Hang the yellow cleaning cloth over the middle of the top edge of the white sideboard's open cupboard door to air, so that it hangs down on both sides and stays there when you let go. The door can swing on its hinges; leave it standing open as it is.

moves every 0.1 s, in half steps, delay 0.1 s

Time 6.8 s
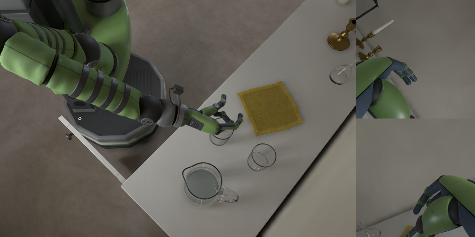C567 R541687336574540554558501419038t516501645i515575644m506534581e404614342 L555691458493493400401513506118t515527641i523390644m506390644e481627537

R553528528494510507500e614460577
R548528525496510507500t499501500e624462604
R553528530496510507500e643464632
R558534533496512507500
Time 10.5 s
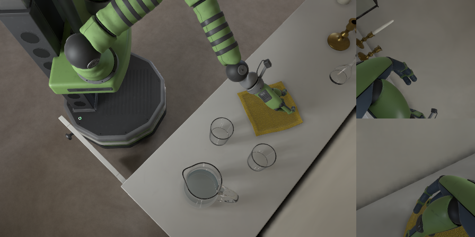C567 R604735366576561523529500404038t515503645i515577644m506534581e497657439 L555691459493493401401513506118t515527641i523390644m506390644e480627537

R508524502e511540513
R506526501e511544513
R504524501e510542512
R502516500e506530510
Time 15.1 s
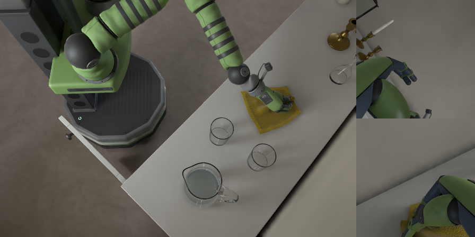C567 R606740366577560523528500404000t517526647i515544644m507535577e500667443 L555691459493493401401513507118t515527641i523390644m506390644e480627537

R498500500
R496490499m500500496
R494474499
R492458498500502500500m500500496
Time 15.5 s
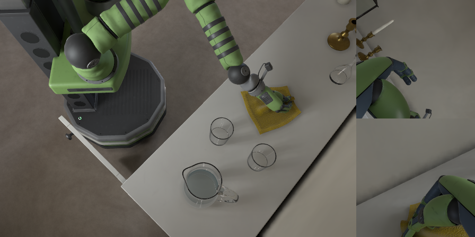C567 R606740366576560523528500404000t517526647i515544644m506535575e500669444 L555691459493493401401513507118t515527641i523390644m506390644e480627537

R488446497500504500500m501500496
R484442500500508500500
R477440501500512502500i506469481m500500496
R470432504500516502500
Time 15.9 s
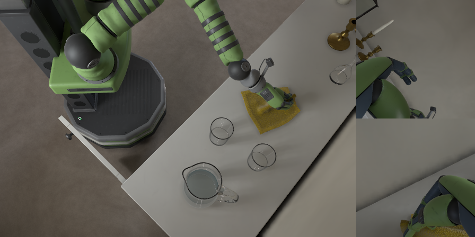C567 R605733366577561521527500404000t517526647i515544644m507535573e497662444 L555691459493493401401513507118t515527641i523390644m506390644e480627537

R464418504501524504500e448414505
R456402506501530504500m500500496e431394497
R449390507499536504500
R445384506499538504500
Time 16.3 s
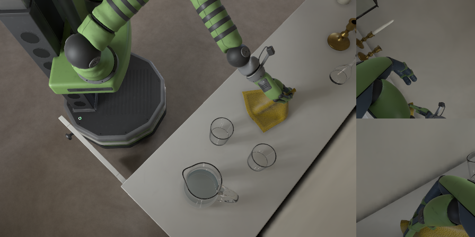C567 R599721366578562512515501401000t517526647i515544644m506536571e489648445 L555691459492493401401513507118t515527641i523390644m506390644e480627537

R443382506499538506500m501501496e409372447
R445384506501538506500
R449392507501536506500
R457406507501530504500t501536495m500500497
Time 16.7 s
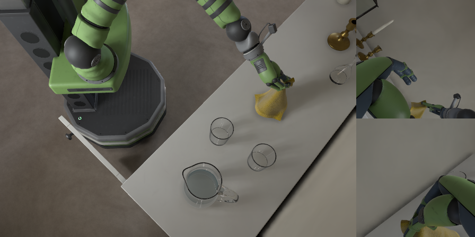C567 R591701366577564495493500400000t516527647i515544644m507537569e474627438 L555691459492493401401513507118t515527641i523390644m506390644e480627537

R466426505499524504500
R477450501500516502500
R487474501
hold
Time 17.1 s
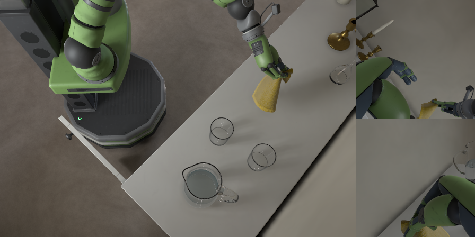C567 R584688367574565483478500402000t516527647i515545644m507537569e465618433 L555691459492493401401513507118t515527641i523390644m506390644e481627537

hold
R498498500
hold
hold
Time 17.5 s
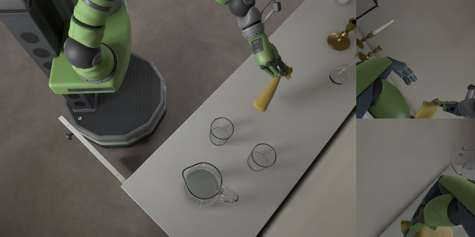C567 R584687367573566482477500403000t516527647i515545644m507537569e464618433 L555691459493493401401513507118t515527641i523390644m506390644e481627537

hold
hold
hold
hold
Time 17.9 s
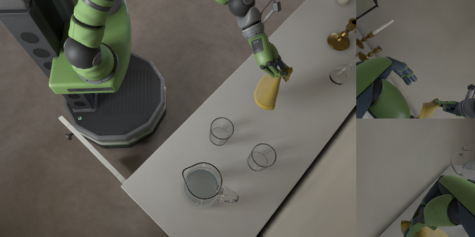C567 R584687367573565482477500403000t516527647i515545644m507537569e464618433 L555691459493493401401513507118t515527641i523390644m506390644e480627537

hold
hold
hold
hold
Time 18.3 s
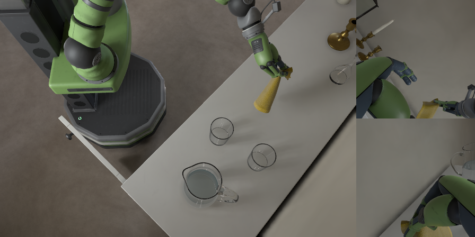C567 R584687367573565482477500403000t516527647i515545644m507537569e464618433 L555691459493493401401513507118t515527641i523390644m506390644e480627537

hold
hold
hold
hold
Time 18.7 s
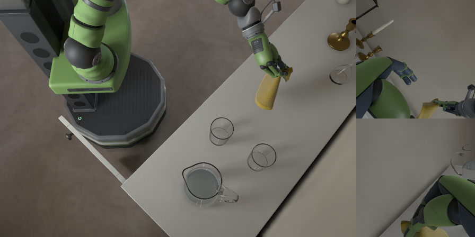C567 R584687367573565482477500403000t516527647i515545644m507537569e464618433 L555691459493493401401513507118t515527641i523390644m506390644e480627537

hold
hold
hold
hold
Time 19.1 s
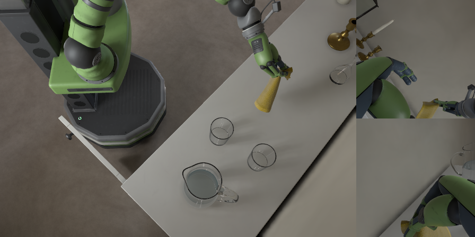C567 R584687367573565482477500403000t516527647i515545644m507537569e464618433 L555691459493493401401513507118t515527641i523390644m506390644e480627537

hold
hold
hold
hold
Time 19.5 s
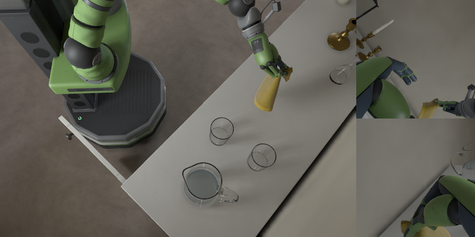C567 R584687367573565482477500403000t516527647i515545644m507537569e464618433 L555691459493493401401513507118t515527641i523390644m506390644e480627537

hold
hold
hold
R485500501500506500500
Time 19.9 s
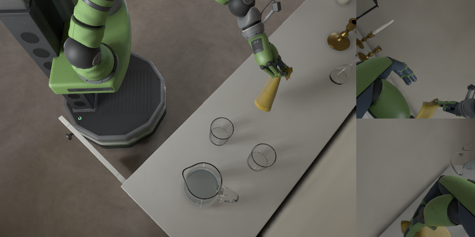C567 R584687367573565482477500403000t516527647i515545644m507537569e464618433 L555691459493493401401513507118t515527641i523390644m506390644e480627537

R470500504500512500500
R445502508500522500500
R426504510500530500500e471494520
R409506514500538500500i507468480e466494525
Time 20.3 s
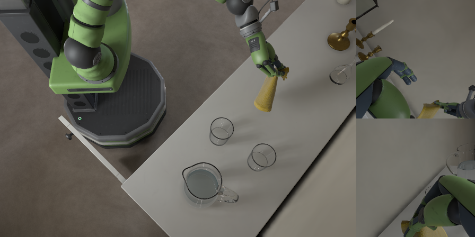C567 R580687367572565478471500404000t516527647i515545645m507537569e463618435 L555691459493493401401513507118t515527641i523390644m506390644e480627537

R400506517502544500500e465490517
R396506518502546500500e466490513
R394508517502548502500e469490510
R394508515500548502500e474488498
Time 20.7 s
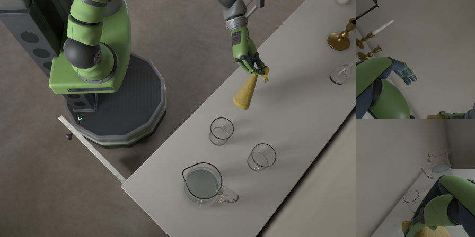C567 R564688369566565463450500413000t515527647i515545645m507537569e456616438 L555691459492493401401513507118t515527641i523390644m506390644e481627537

R394508515500548502500e480490498
R397508514502548500500e483490494
R397508514502548502500e487488487
R397508512502548502500i507467480e489490487
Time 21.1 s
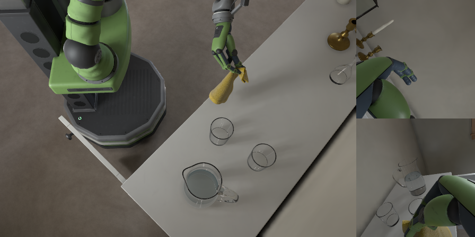C567 R547690371553566447429500429000t515527647i515545645m507537569e451614438 L555691459492493401401513507118t515527641i523390644m506390644e481627537

R395510509502548502500e491486477
R394512505500548500500e493486476
R391514500500548500500
R390518496500550502500t502536495e498486473
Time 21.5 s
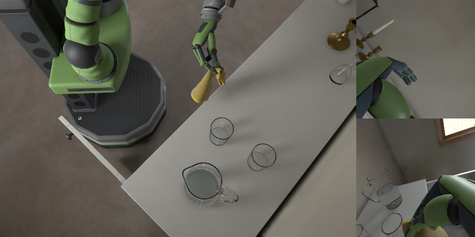C567 R529692372537566435413500451000t515528647i515545645m506537569e448612435 L555691459493493401401513507118t515527641i523390644m506390644e481627537

R389520492502548502500e500484465
R390524486502548502500i507466479e502486466
R388526479500548500500e499490477
R387530473500548500500e501496486
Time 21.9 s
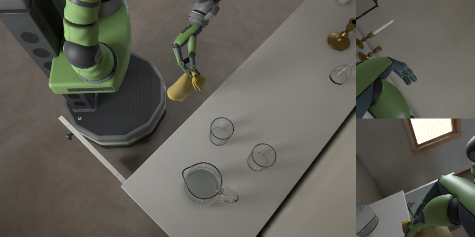C567 R510695371518566427403500476000t515528647i515545645m506537569e447609430 L555691459493493401401513507118t515527641i523390644m506390644e481627537

R386532468500548500500e503490466
R385536462500548502500e508486446
R383538453500548502500e513486441
R385542448500548502500e519492453
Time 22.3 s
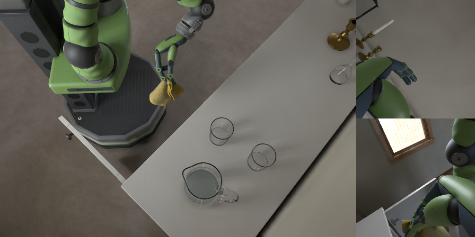C567 R490700366498566425400500503000t514528647i515546645m506537569e447607425 L555691459493493401401513507118t515527641i523390644m506390644e481627537

R386542444500548500500e522496458
R386544444498548500500e523492431
R386544442498546500500e524492421
R384544439498544502500
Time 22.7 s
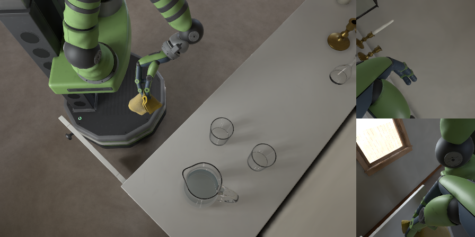C567 R470707357478565428404500530000t514529647i515546645m506537569e450606417 L555691459493493401401513507118t515527641i523390644m506390644e481627537

R387544438500542502500
R395540440500538502500e523500417
R404536444500534500500e514500409
R417528449500526500500
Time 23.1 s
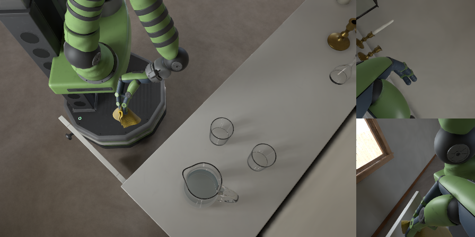C567 R451715347460564435415499552000t514529647i515546645m506537569e454605404 L555691459493493401401513507118t515527641i523390644m506390644e481627537

R428524455498522500500
R438520457498516500500
R440518458498514500500
R442518456500512500500
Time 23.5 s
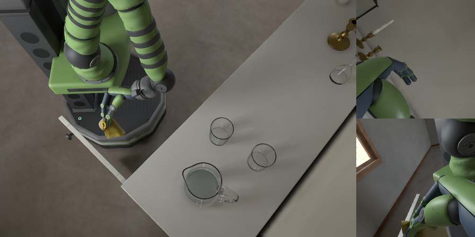C567 R438720339451564441423500563000t514529647i515546645m506537569e456606393 L555691458493493401401513507118t515527641i523390644m506390644e481627537

R443516454500510500500
R443514452
R444512449
R446514447
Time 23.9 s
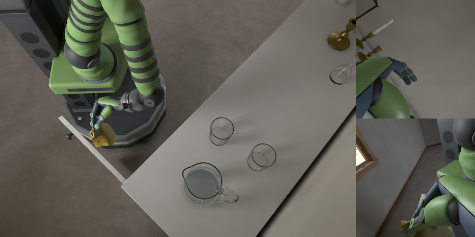C567 R428723332448564444427500568000t514529647i515546645m506537569e458607386 L555691458493493401401513507118t515527641i523390644m506390644e481627537

R448514447
R450516450
R451518452
R455522455
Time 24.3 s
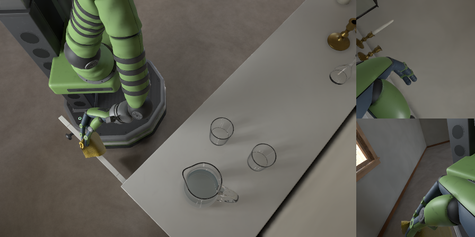C567 R419725323447564444427500568000t514529647i515546645m506537569e460609379 L555691458493493401401513507118t515527641i523390644m506390644e481627537

R458526458
R462532461
R465538465
R468542468
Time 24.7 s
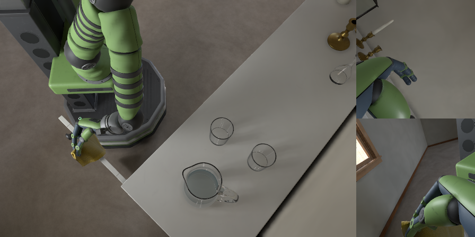C567 R412729316447564444427500568000t514529647i515546645m506537569e464613372 L555691458493493401401513507118t515527641i523390644m506390644e481627537

R472544471
R475546476
R478548481
R481548483
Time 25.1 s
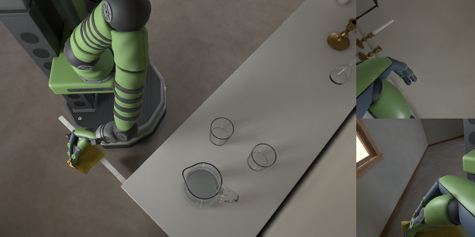C567 R408737310447564444427500568000t514529647i515546645m506537569e473620365 L555691458493493401401513506118t515527641i523390644m506390644e481627537

R483544486
R488530491
R493514496
hold
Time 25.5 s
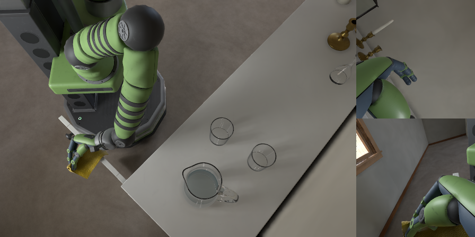C567 R405744308447564444427500568000t514529647i515546645m506537569e479628359 L555691458493493401401513507118t515527641i523390644m506390644e481627537

hold
hold
hold
hold
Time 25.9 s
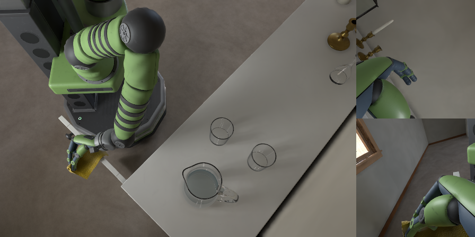C567 R405745308448564444427500568000t514529647i515546645m506537569e480629358 L555691458493493401401513507118t515527641i523390644m506390644e481627537

R500498502
hold
hold
hold
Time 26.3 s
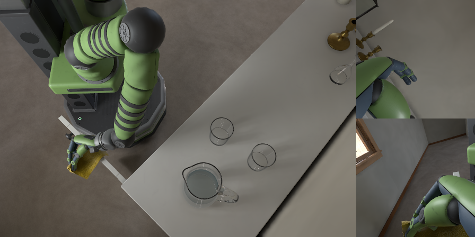C567 R405745308448564444427500568000t514529647i515546645m506537569e479629358 L555691458493493401401513507118t515527641i523390644m506390644e481627537

hold
hold
hold
hold
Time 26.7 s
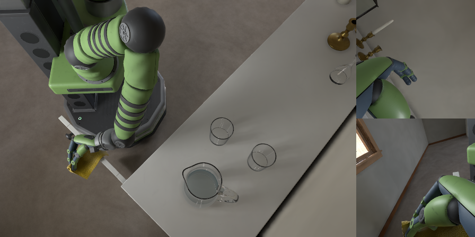C567 R405745308448564444427500568000t514529647i515546645m506537569e479629358 L555691458493493401401513507118t515527641i523390644m506390644e481627537

hold
hold
hold
hold
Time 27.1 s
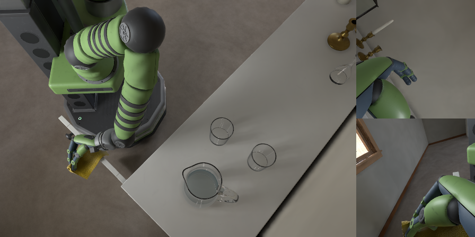C567 R405745308448564444427500568000t514529647i515546645m506537569e479629358 L555691458493493401401513507118t515527641i523390644m506390644e481627537

hold
R498500502t503532496i506468481
Rt501505502i501494495m500499501
R498502502t501468501i498538503m500498504
Rt499445494i497562498m500497510e508506502
Rt500449493i498560498
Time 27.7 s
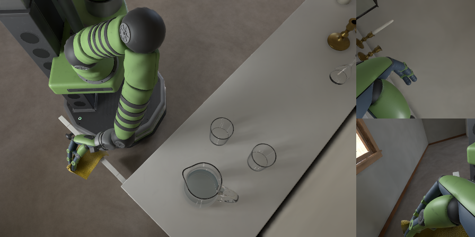C567 R405745308448564444427500568002t516526649i514552646m506535571e480629358 L555691458493493401401513507118t515527641i523390644m506390644e481627537

Rt501473494i503532495m500499507
R500484502t501488496i503509498
R501466504
R505442507
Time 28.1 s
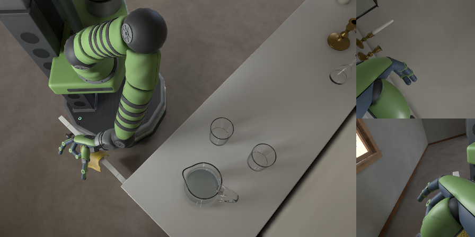C567 R405745308447564444427500568081t516476642i515611644m506533580e480629359 L555691458493493401401513507118t515527641i523390644m506390644e481627537

R506426510
R513420515e422424554
R520420523e421430560
R531426536e429438568
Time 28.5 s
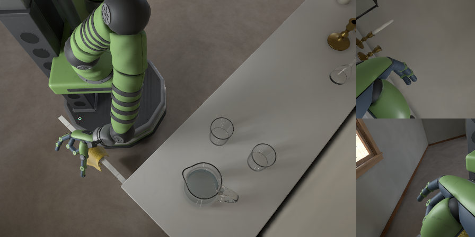C567 R406734309448564444427500568085t515472641i515611644m506533581e469618365 L555691458492493401401513507118t515527641i523390644m506390644e481627537

R541430548e436448576
R550434558e450458587
R559436564
R564436570
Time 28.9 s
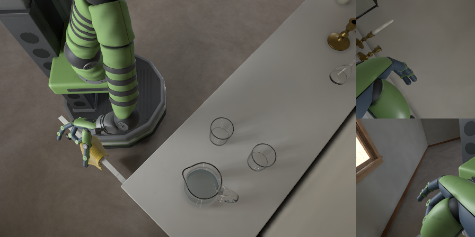C567 R412723316448564444427500568085t515472641i515611644m506533581e458608377 L555691458492493401401513507118t515527641i523390644m506390644e481627537

R566436572
R562438569500502500500
R557442564
R546454551
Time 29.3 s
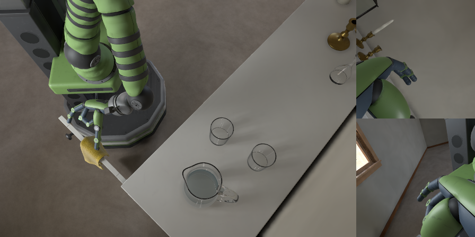C567 R423712327448564444427500568085t515472641i515611644m506533581e453604394 L555691458492493401401513507118t515527641i523390644m506390644e481627537

R533466538
R518480522
R508490510
hold
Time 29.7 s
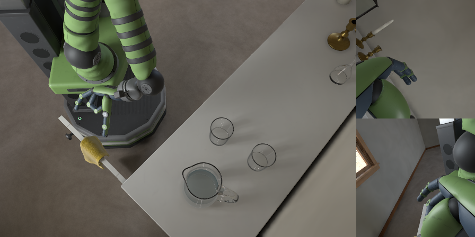C567 R430706335447564444427500568085t515472641i515611644m506533581e450604405 L555691458493493401401513507118t515527641i523390644m506390644e481627537

hold
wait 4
R496500499
hold
hold
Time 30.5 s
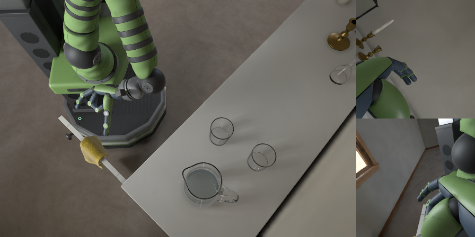C567 R431706335447564444427500569085t515472641i515611644m506533581e450604405 L555691458493493401401513507118t515527641i523390644m506390644e481627537

hold
hold
hold
hold
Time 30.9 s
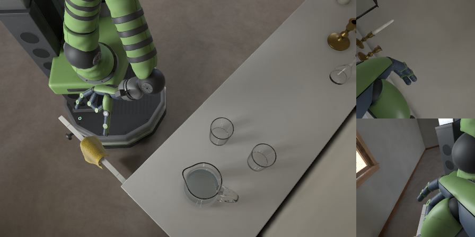C567 R430706335447564444427500569085t515472641i515611644m506533581e450604405 L555691458493493401401513507118t515527641i523390644m506390644e481627537

hold
hold
hold
hold
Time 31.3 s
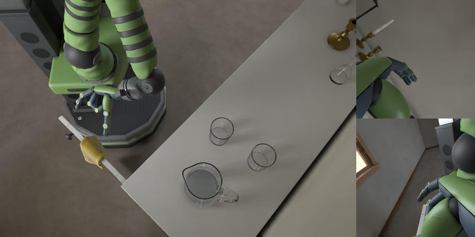C567 R430706335447564444427500569085t515472641i515611644m506533581e450604405 L555691458493493401401513507118t515527641i523390644m506390644e481627537

done
